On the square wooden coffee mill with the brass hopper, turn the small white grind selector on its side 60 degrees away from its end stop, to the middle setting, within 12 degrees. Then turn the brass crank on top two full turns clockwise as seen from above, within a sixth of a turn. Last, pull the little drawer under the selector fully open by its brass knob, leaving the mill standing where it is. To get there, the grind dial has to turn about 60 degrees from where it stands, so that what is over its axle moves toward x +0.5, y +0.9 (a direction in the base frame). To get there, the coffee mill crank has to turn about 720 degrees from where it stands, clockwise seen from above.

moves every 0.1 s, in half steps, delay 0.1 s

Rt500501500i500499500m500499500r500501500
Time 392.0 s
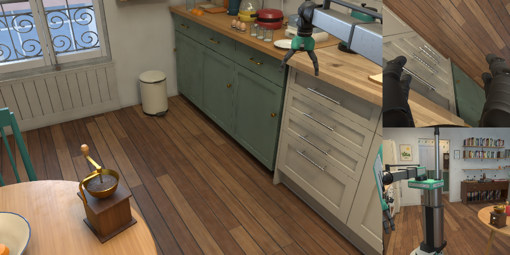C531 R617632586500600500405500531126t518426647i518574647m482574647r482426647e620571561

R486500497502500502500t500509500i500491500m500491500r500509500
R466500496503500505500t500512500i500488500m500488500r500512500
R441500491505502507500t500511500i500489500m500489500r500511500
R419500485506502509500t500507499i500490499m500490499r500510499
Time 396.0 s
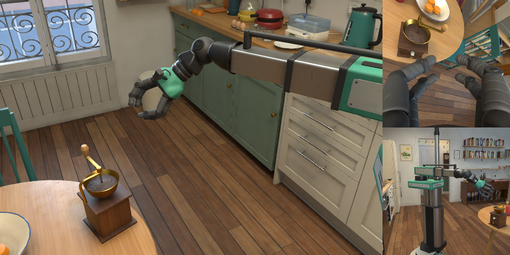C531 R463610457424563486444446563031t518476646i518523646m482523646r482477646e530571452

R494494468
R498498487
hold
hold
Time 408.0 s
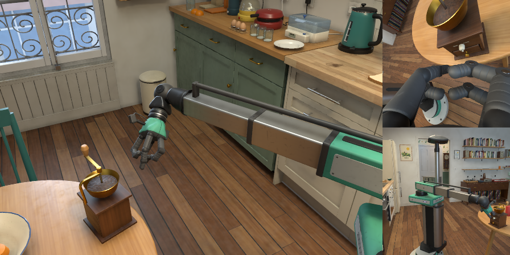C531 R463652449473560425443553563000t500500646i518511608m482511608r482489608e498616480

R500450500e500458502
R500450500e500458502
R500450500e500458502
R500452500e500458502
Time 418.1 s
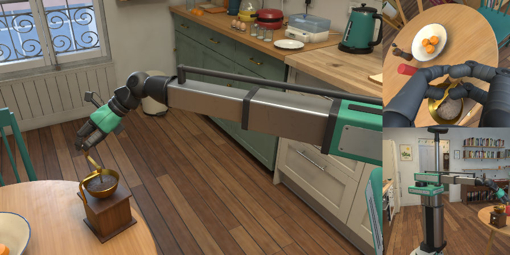C531 R422628439426563477505539592000t500503646i518511608m482511608r482489608e490589442

R541460518501484525500t500497501
R567478531511474518500t500497501
R579492535516470511500
R579502533519468508500
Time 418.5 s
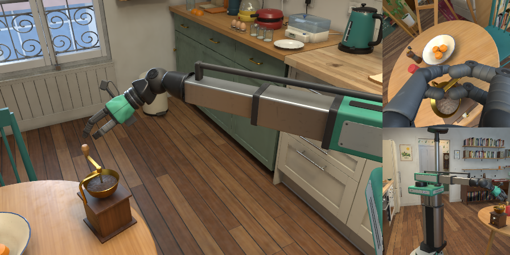C531 R430619442419549469487537592000t500501647i518511608m482511608r482489608e502589449

R574512530522468502500
R566518529520472500500
R549518521517478497500
R532516514513484496500
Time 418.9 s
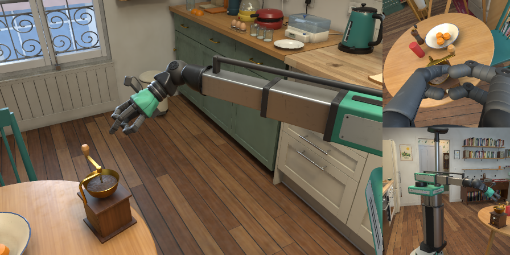C531 R447621449426553459465522591000t500500647i518511608m482511608r482489608e513589460

R515510507
R506504503
hold
hold
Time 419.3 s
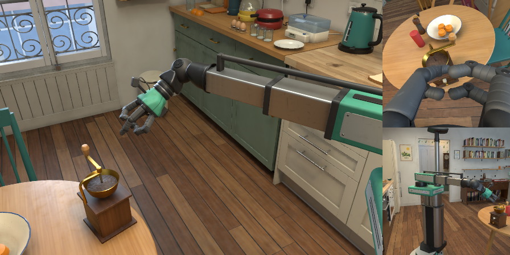C531 R452623451430556457459517589000t500500647i518511608m482511608r482489608e515589462

Rm500500501r500500501
Rt503489504i500504511m500504511r500497511
Rt507467508i500520531m500520531r500480531
Rt512445504i500546537m500546537r500454537
Rt512443497i500555525m500555525r500445525
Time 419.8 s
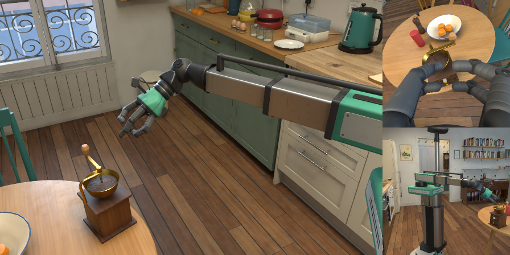C531 R452623451430556457459517589028t505478653i518522631m482522631r482478631e515589462

Rt508463494i500539508m500539508r500462508
Rt506479494i500521499m500521499r500479499
Rt504491496r500492498
Rt503496498m500504499
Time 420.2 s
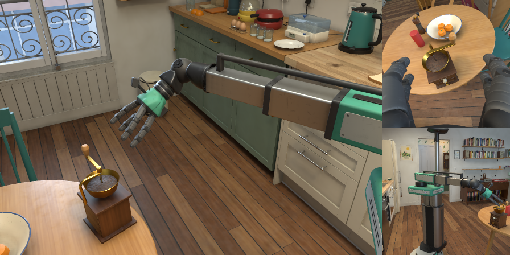C531 R452623451430556457459517589126t516428648i518572647m482572647r482428647e515589462

R500502500502498500500t501504499i500496499m500497499r500503499
R507510497507492497500t501513500i500488500m500488500r500512500
R513520496511486494500t500513500i500489500r500512500
R517530495518480491500t500509500i500489500m500489500r500511500
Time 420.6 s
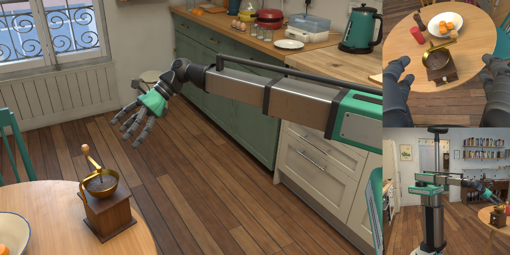C531 R453625450432559456455515588113t518436647i518565647m482565647r482435647e514589462

R522536494522476490500t500506500i500489500m500490500r500511500
R522536492525476488500t500504500i500489500m500489500r500511500
R522534494525476488500t500504500i500489500m500489500r500511500
R518528493520480490500t500506500i500489498m500489499r500511498
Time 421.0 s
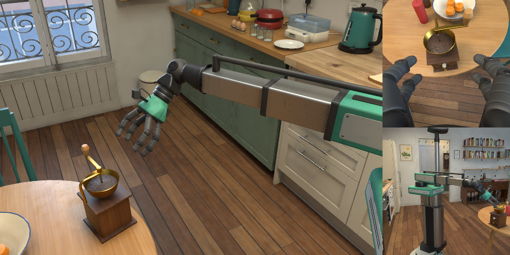C531 R458632449445571456441504581092t518444647i518552647m482553647r482448647e512589461

R513520496514484492500t500508500i500489493m500489495r500511493
R507510497t500509500i500488488m500488489r500512488
R502504498502498498500t500509497i500488486m500488485r500512486
Rt500509493i500489490m500490488r500511490
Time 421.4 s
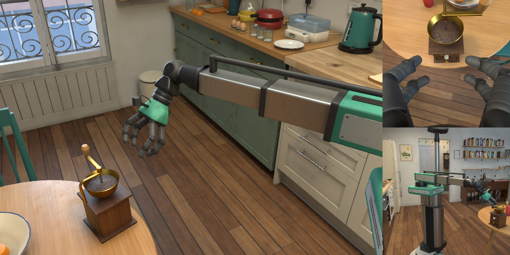C531 R460636448452577458434500575066t518454647i518536638m482537639r482464638e510589460

Rt500508490i500490495m500490494r500510495
Rt500512487i500491499m500490499r500509499
R500502502t500510491i500495500m500495500r500505500
R500510502t500508495i500496500m500495500r500504500e500510502
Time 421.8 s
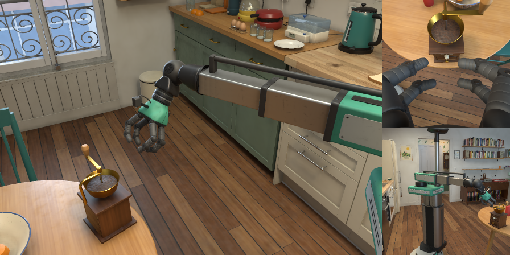C531 R460636448453577458434500575040t518468634i518524631m482524631r482476631e510589459

R500520500t500506498e500520500
R500530500t500507499e500530500
R500540500t500504499i500498499m500498499r500502499e498538498
R500550500t500502500i500499500m500499500r500501500e496542497
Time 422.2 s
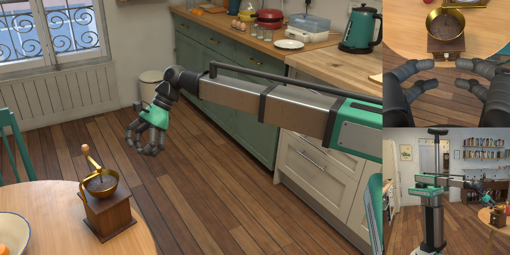C531 R460641448453577458434500575028t518477631i518521630m482521631r482479631e510593460

R500556500t500501499i500497499m500497499r500503499e495544495
R500554500t500504498i500493497m500493497r500507497e496544497
R500552500t500501500i500501500m500501500r500499500e498542500
R500550500e500542500
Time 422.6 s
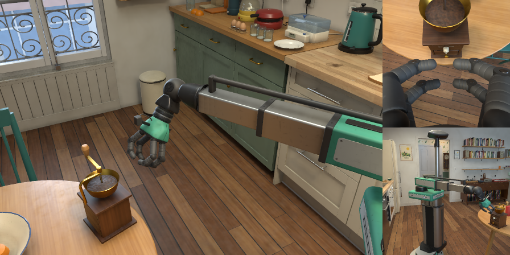C531 R460652448454578459434500575021t518480629i518517629m482517629r482483629e509603459

R500552500r500496502e498542500
R500550500i500502501m500502501e500542500
R500550500e500542500
R500552500e498542500
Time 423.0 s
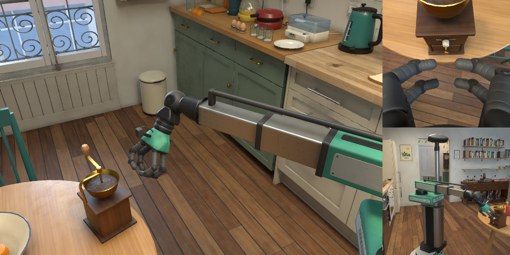C531 R460662448454578459434500575026t518479630i518520630m482520630r482480630e509613459

R500550500e500542500
R500550500e500542500
R500550500e500542500
R500550500e500542500
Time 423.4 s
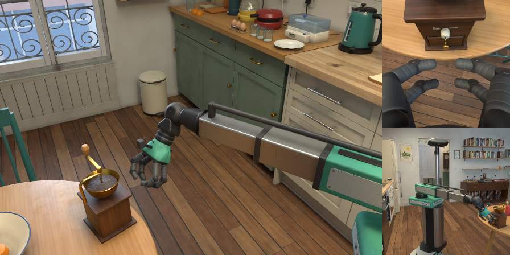C531 R460672448454578459434500575026t518479630i518521630m482521630r482480630e509623459

R500552500e498542500
R500550500e500542500
R500546500e502544502
R500536500e505542505
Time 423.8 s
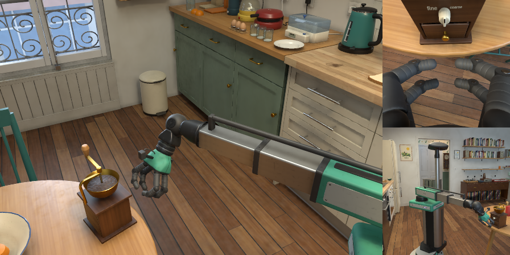C531 R460682448453578459434500575026t518479630i518521630m482521630r482480630e509633459

R500524500e504528503
hold
hold
hold
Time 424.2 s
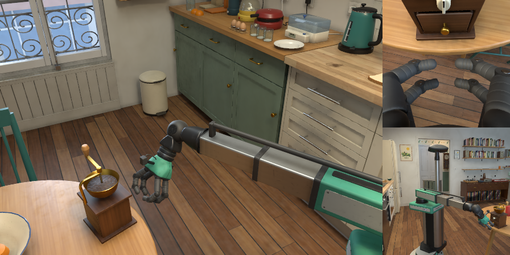C531 R460686448452577458434500575026t518479630i518521630m482521630r482480630e510639460

hold
R484500487
R469502472
R462502466
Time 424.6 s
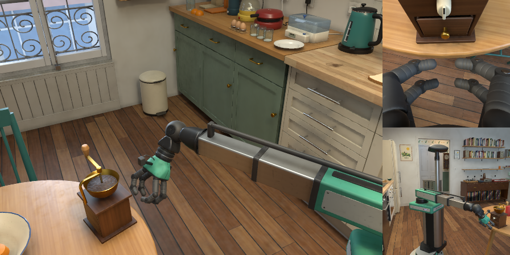C531 R458686446453577458434500575026t518479630i518521630m482521630r482480630e509639459

R462500466
R470500474
R481500482
hold
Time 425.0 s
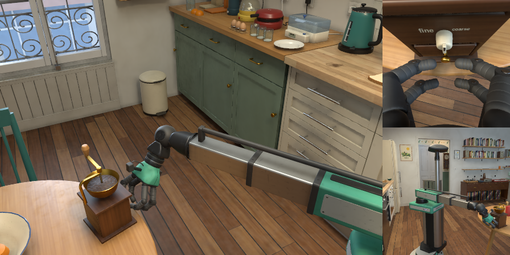C531 R451686440453578458434500575026t518479630i518521630m482521630r482480630e501639453

R496500497
hold
hold
Rt500505500i500496500m500496500r500504500
Rt500506500i500495500m500495500r500505500
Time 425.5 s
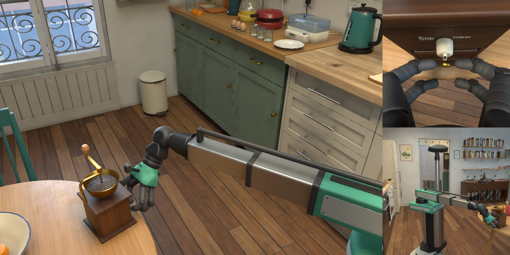C531 R450686439453577458434500575026t518479630i518521630m482521631r482480630e500639452

Rm500495500r500505500
Rt500503500i500495500m500495500r500505500
Rt500502500i500495500m500495500r500505500
Rt500502500i500495500m500495500r500505500
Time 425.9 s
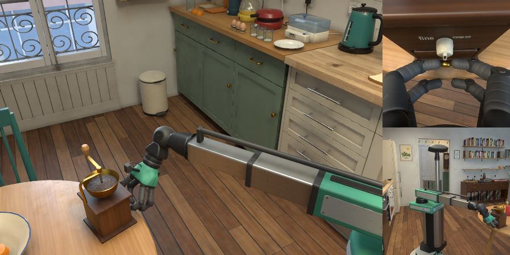C531 R450686439453577458434500575014t518485630i518515630m482514631r482486631e500639452

Rt500503500i500500501m500495500r500505500
Rt500499500i500501500m500495500r500505500
Rt500498500m500495500r500505500
Rm500495500r500505500
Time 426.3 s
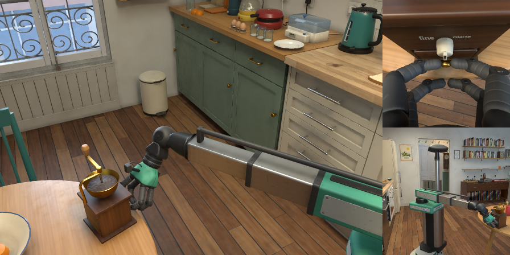C531 R450686439453577458434500575013t518486631i518514631m482509631r482492631e500639452

Rt500503499i500495498m500498498r500502498
Rt500507497i500490495m500494495r500506495
Rt500510495i500486492m500489492r500511492
Ri500487493
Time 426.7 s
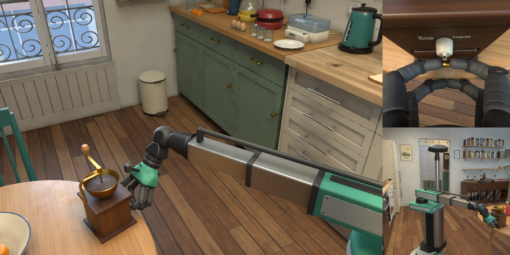C531 R450686439453577458434500575009t518487630i518512630m482506629r482494629e500639452

Rt500508496
Rt500507497i500489495m500491495r500509495
Rt500504499i500493497m500495498r500505498
Ri500494497m500496498r500504498
hold
R502500502t500504498
R512500510
R525500521
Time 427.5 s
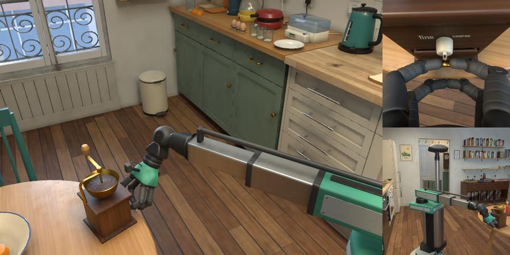C531 R450686440453577458434500575009t518487631i518512631m482506629r482494629e500639452

R532500526
R532500526
R532500526
R530502524
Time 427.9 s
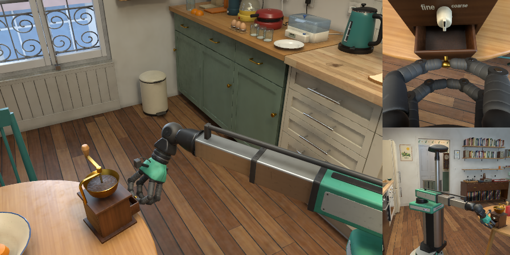C531 R457686445452577458434500575009t518487631i518513631m482506629r482494629e506639456

R523502519
R516500513
R509500506
hold
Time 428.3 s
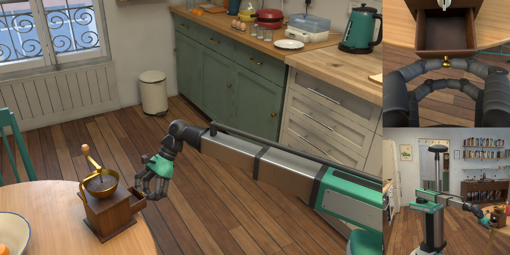C531 R461686449452577458434500575009t518488631i518513631m482506629r482494629e511639460

Rt500504497i500491496m500495497r500505497
Rt500505497i500490495m500493497r500507497
Rt500504497i500492496m500494497r500505497
Rt500501499i500497499m500498499r500502499
R502498500500500502500t500499500i500501500m500501500r500499500
Rt500498500i500502500m500502500r500498500
R500498500500500502500t500497500i500503500m500503500r500497500
R498496500498500502500t500495500i500504499m500504499r500496499
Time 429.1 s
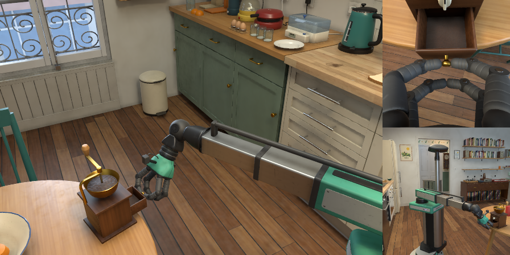C531 R462686449452577458434500575013t518486631i518515632m482507630r482493630e511639460

R502496502498500502500t500489500i500511499m500515500r500485500
R512492510495500505500t500483502i500518502m500523501r500477501
R525484519492500509500t500483508i500524514m500528513r500472513
R531476528489500514500t500478515i500523515m500525516r500474516
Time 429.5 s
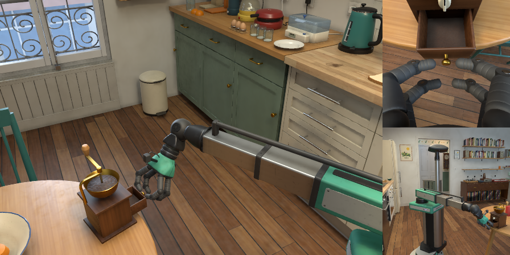C531 R463685450450575456434500575035t518474631i518525631m482520630r482480630e513639462

R533468531486500518500t500485512i500514510
R535462529484500519500m500509505r500492505
R532460524482500519500i500501501
R525464521485500515500r500499501
